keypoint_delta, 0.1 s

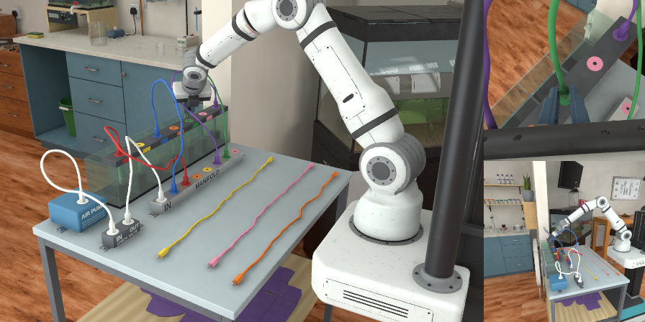R -158 485 1449, -17 77 62, 96 0 27, 14. Camera 671, 1 42 91, 100 -2 0

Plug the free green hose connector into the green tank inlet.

R500501499513500505487500497
